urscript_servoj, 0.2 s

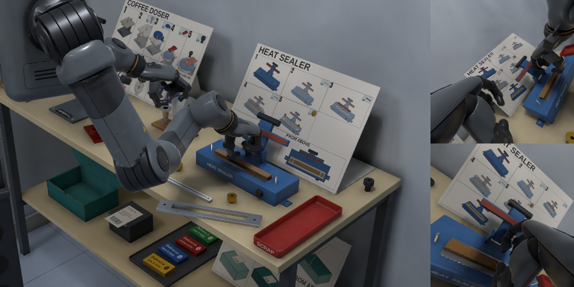R joints 17 20 -54 88 -10 -52 57, 552 -10 83, 12 4 -99, 97 20 12, 11, tips 17 27 107, 26 66 109, 6 44 75, -13 40 67. L joints 2 71 -60 128 -31 -49 95, 429 181 170, 31 -5 -95, -94 12 -31, 13, tips 18 -26 107, 26 -67 109, 6 -44 75, -13 -40 67. Torso joints 796. Base. Camera -170 -1378 1001, 37 79 -50, 91 -41 2
servoj([0.3038, 0.3437, -0.9383, 1.5385, -0.1760, -0.9137, 1.0004]) # right
rq_move(225) # right
set_thumb([0.017, 0.027, 0.107]) # right
set_index([0.026, 0.066, 0.109]) # right
set_middle([0.006, 0.044, 0.075]) # right
set_ring([-0.013, 0.040, 0.067]) # right
servoj([0.0350, 1.2343, -1.0445, 2.2342, -0.5376, -0.8509, 1.6604]) # left
rq_move(220) # left
set_thumb([0.018, -0.026, 0.107]) # left
set_index([0.026, -0.067, 0.109]) # left
set_middle([0.006, -0.044, 0.075]) # left
set_ring([-0.013, -0.040, 0.067]) # left
set_torso([0.796])
set_base([0.000, 0.000, 0.0000])

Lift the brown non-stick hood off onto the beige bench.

servoj([0.3033, 0.3442, -0.9385, 1.5389, -0.1759, -0.9129, 1.0000]) # right
rq_move(224) # right
servoj([0.0353, 1.2369, -1.0443, 2.2327, -0.5356, -0.8429, 1.6595]) # left
rq_move(221) # left
set_thumb([0.017, -0.025, 0.107]) # left
set_ring([-0.013, -0.040, 0.066]) # left
